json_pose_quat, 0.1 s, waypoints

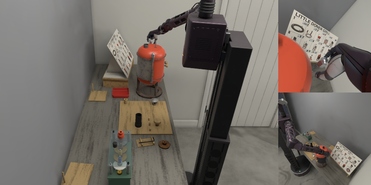R 366 -615 362, 20 -4 -98, 87 -46 20, 29, tips 12 11 105, 12 68 105, 6 36 62, -8 34 55, -18 33 50. Base. Camera 131 1104 983, 15 -84 -52, -98 -20 3
{"arm": {"position": [0.366, -0.615, 0.362], "rotation": [0.072, 0.850, 0.516, 0.076], "gripper": 0.029, "thumb": [0.012, 0.011, 0.105], "index": [0.012, 0.068, 0.105], "middle": [0.006, 0.036, 0.062], "ring": [-0.008, 0.034, 0.055], "little": [-0.018, 0.033, 0.050]}, "base": [0.000, 0.000, 0.000]}

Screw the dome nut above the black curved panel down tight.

{"arm": {"position": [0.365, -0.619, 0.361], "rotation": [0.091, 0.804, 0.580, 0.089], "gripper": 0.028, "index": [0.013, 0.068, 0.105], "middle": [0.006, 0.036, 0.063], "little": [-0.018, 0.033, 0.049]}}
